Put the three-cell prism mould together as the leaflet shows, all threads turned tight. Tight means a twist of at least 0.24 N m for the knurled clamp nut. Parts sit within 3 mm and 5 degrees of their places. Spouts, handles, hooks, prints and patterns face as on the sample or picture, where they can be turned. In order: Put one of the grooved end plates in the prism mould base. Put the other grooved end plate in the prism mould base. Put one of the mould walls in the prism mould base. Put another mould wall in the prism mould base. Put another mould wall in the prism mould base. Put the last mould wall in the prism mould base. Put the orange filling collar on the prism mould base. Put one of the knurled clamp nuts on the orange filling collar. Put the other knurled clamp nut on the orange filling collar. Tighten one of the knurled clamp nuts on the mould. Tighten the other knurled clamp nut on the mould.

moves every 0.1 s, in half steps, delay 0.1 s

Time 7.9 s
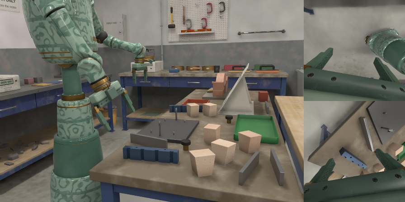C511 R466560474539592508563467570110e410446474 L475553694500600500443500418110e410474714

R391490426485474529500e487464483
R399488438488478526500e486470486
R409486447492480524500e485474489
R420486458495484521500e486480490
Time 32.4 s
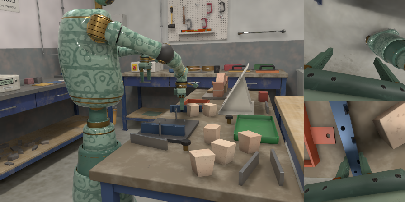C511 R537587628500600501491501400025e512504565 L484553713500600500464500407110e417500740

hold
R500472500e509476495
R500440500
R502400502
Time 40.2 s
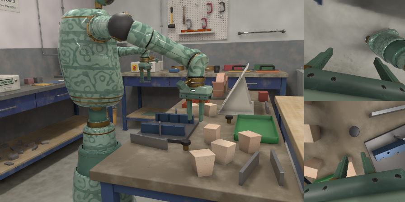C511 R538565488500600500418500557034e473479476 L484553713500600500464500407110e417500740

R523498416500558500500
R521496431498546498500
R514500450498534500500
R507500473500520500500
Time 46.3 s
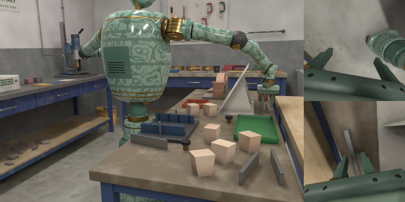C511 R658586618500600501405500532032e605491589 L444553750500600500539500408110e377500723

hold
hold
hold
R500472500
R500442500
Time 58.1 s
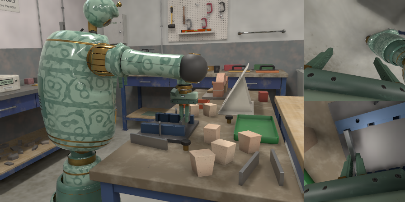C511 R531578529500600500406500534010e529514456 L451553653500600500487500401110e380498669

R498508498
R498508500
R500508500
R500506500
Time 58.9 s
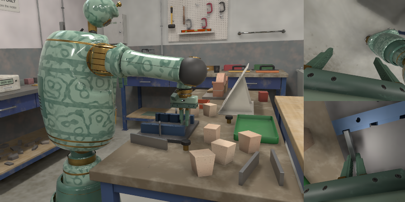C511 R531582529500600501406500534010e529517456 L451553653500600500487500401110e380498669

hold
hold
hold
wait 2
R498500500500500500514
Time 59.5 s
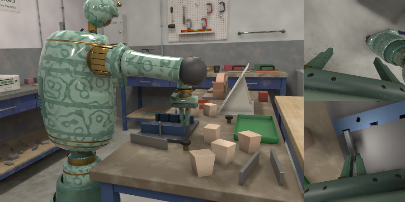C511 R531582529500600501406500534010e529517456 L451553653500600500487500401110e380498669

hold
hold
hold
R500472498
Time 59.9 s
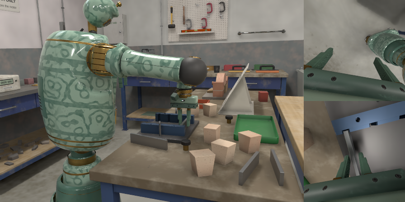C511 R531582529500600501406500534024e529517456 L451553653500600500487500401110e380498669

R500444496500500500510
R504426480500502500500
R513424459
R522448432500506500500
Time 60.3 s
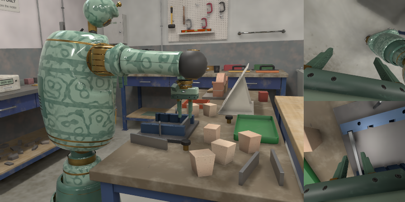C511 R531570526500600501406500534034e529511454 L451553653500600500487500401110e380498669

R528478411500508502500
R532496399500508502500
R534500399498508500500
R532498399498508500500
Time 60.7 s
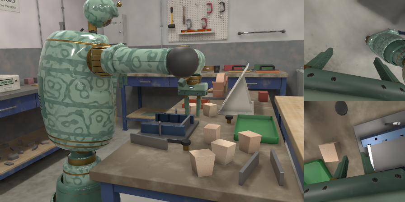C511 R538565507500600501408500539034e520508438 L451553653500600500487500401110e380498669

R532498399500508500500
R532500399500508500500
R531500401498508500500
R533500401498508500500
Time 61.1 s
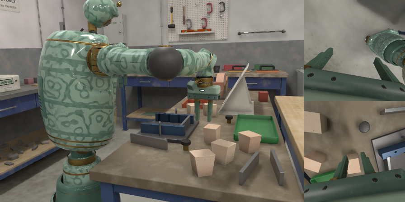C511 R545565485500600501410500544034e507508425 L451553653500600500487500401110e380498669

R533500401498508500500
R534500399500508500500
R534498399500508500500
R532500399498508498500
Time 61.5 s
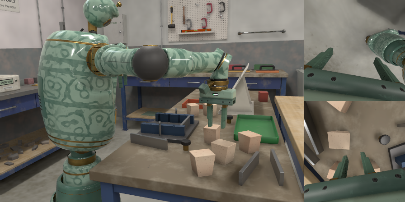C511 R553565464499600501413499550034e497507418 L451553653500600500487500401110e380498669

R531500401498508498500
R533500401498508500500
R534500399498508500500
R531504405498506500500
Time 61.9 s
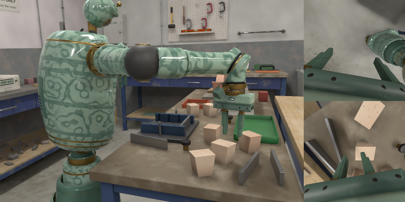C511 R560565442499600500416499555034e492506416 L451553653500600500487500401110e380498669

R528508415498506498500
R520524444
R511536473498502500500
R503526492
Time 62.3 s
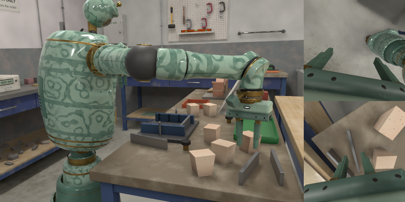C511 R565570427499600500418500558034e493507416 L451553653500600500487500401110e380498669

hold
hold
R500500500
hold
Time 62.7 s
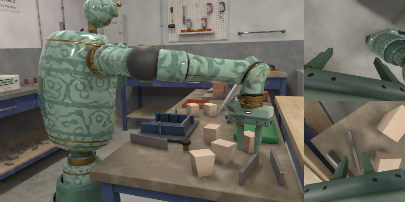C511 R565571427500600500418500558034e494507416 L451553653500600500487500401110e380498669

R500504502
R502520504
R505540507502500498500
R505548507
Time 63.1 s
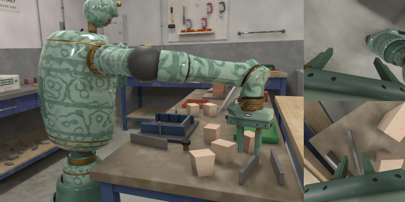C511 R565575427500600500418500558034e494507417 L451553653500600500487500401110e380498669

R504546504
R500542502
R500538500
R500522500
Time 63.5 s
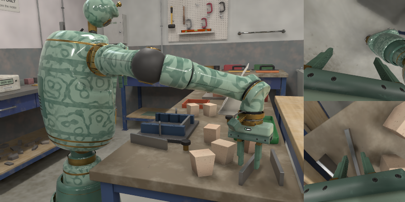C511 R566585428500600501418500558034e496509418 L451553653500600500487500401110e380498669

hold
hold
R500498500500500500466
R500500500
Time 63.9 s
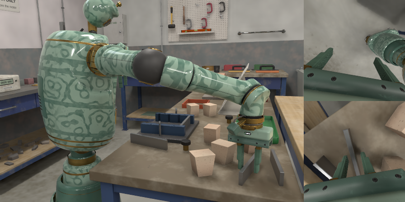C511 R566586428500600501418500558031e497509418 L451553653500600500487500401110e380498669

hold
hold
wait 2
R500472500
R500440500
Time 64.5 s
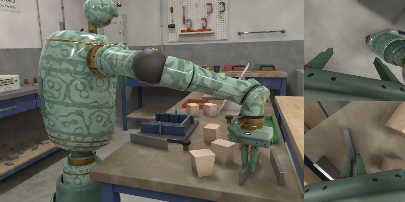C511 R566586428500600500418500558010e497509418 L451553653500600500487500401110e380498669

R498408502
R495394509500494500500
R488406531500474500500
R480432554502454500500
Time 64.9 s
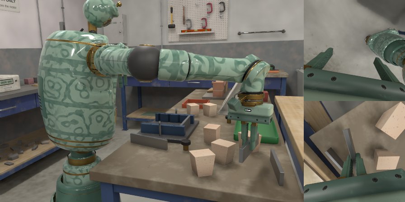C511 R565568429500600500416500555010e494507417 L451553653500600500487500401110e380498669

R474462568502440500500
R471484575502434500500
R469496579502434500500
R469498579502434500500
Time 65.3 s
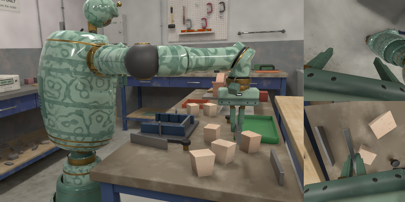C511 R560561444500600500401500514010e492506416 L451553653500600500487500401110e380498669

R469496579500432500500
R469496579500432500500
R469496577502434500500
R469496577502434500500
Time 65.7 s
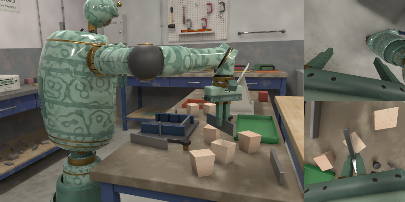C511 R553562460500600500406500465010e494506417 L451553653500600500487500401110e380498669

R469496577502434500500
R469496575502434500500
R469496575502434500500
R467496577500434500500
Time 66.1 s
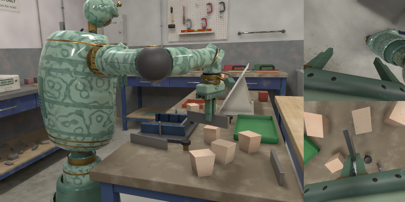C511 R546562478500600500439500421010e501508421 L451553653500600500487500401110e380498669

R467496577500434502500e541504529
R469496577502434502500e543502533
R471496575502434500500e542504535
R470496573500436500500e546508541
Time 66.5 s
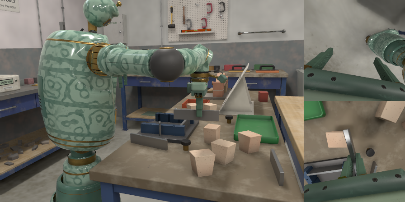C511 R540561493500600500479500402010e508509426 L451553653500600500487500401110e380498669

R469496575500434500500e547508548
R469496575502434500500e546508554
R469496575502436500500
R469496575500436502500
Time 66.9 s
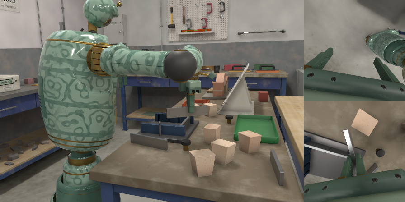C511 R534562509500600500528500404010e518510436 L451553653500600500487500401110e380498669

R469496575500434502500
R469496575500434500500
R469496575502434500500
R470498573500436500500
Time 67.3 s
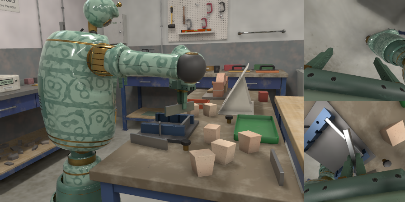C511 R527561525500600499570500429010e527513451 L451553653500600500487500401110e380498669

R472508569500442500500
R475522560500448500500
R484534536502468502500
R492540513502486502500
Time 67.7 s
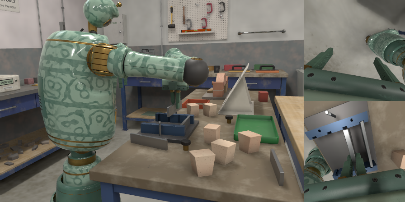C511 R522565539500600499593500463010e533518467 L451553653500600500487500401110e380498669

R498526500
R500508498
hold
hold
R498498498
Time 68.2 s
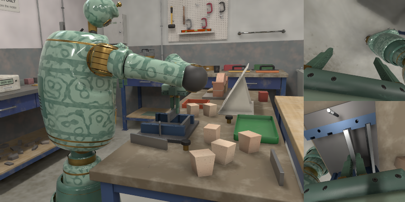C511 R521570540499600500594501466010e532523468 L451553653500600500487500401110e380498669

R498502498
R500506498498500500500
R500508498
R498508498
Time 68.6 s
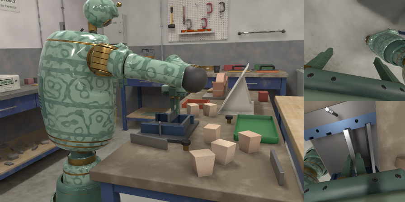C511 R521572540499600500594500466010e532524468 L451553653500600500487500401110e380498669

R498506500
R500506500
R500508500
R498508498
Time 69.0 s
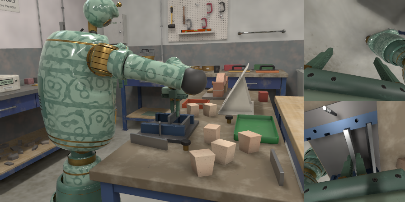C511 R521574540499600500594500466010e532525468 L451553653500600500487500401110e380498669

R498508498
R500506500
R500506500
R498508500
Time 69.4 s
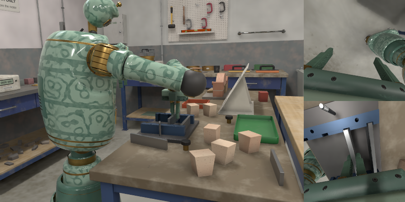C511 R521576540499600500594500466010e531527468 L451553653500600500487500401110e380498669

R498508498
R498508500
R500508500
R500508500
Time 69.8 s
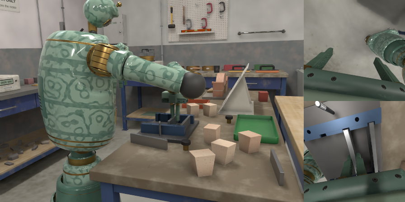C511 R521579540499600500594501466010e530529468 L451553653500600500487500401110e380498669

R500508500
R498508498
R498508498
R500506500
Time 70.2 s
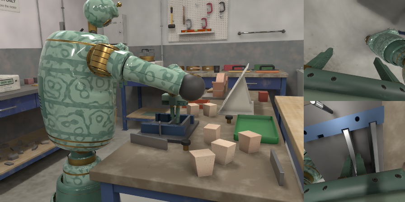C511 R521582539499600500594500466010e530531467 L451553653500600500487500401110e380498669

R500506500
R498508500
R500496500500500500500
hold
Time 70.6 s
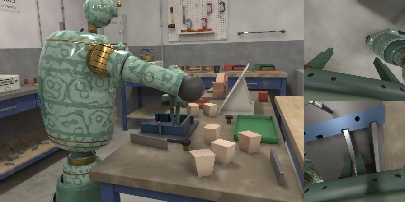C511 R521582540500600501594500466010e529532467 L451553653500600500487500401110e380498669

R500496500498500500500
hold
hold
hold
R498498498500500500514
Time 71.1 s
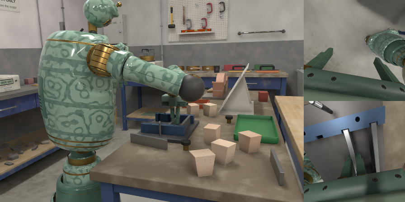C511 R521582540500600500594500466010e530531467 L451553653500600500487500401110e380498669

R498500498
hold
hold
hold
hold
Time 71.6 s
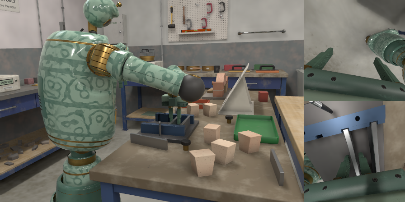C511 R521582540500600500594500466024e530531467 L451553653500600500487500401110e380498669

R498472500
R500442496500502500510
R510422481500514500500
R520422462500530500500
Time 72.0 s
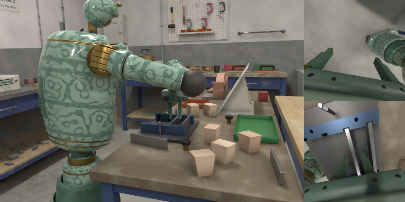C511 R522574539500600500593500464034e531527467 L451553653500600500487500401110e380498669

R533448441500546500500
R543478424500560502500
R546496417500566502500
R546498415498566500500
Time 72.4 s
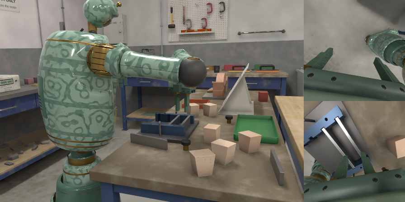C511 R529565526499600500574501433034e529517455 L451553653500600500487500401110e380498669

R546500417498564500500
R546500417500564500500
R546500417500566500500
R546498415498566500500
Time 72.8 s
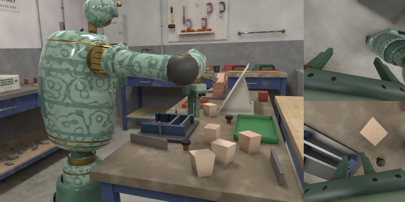C511 R540565508499600501534501406034e520514439 L451553653500600500487500401110e380498669

R546498417498564500500
R548500417498564498500
R548500417498564498500
R546500417500564500500
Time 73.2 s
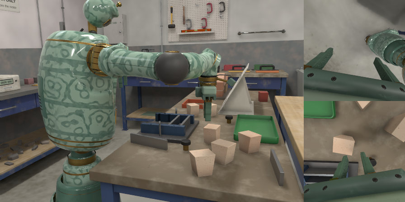C511 R550565490500600500486500401034e511511429 L451553653500600500487500401110e380498669

R546498417500564500500
R546498417498564498500
R546498417498564498500
R548500417498566500500
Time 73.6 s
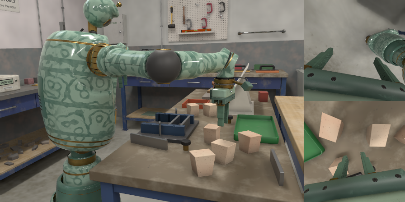C511 R561565470500600501437500422034e505509423 L451553653500600500487500401110e380498669

R548500417500566500500
R545500419500564498500
R546498419498564498500
R546498417498564500500
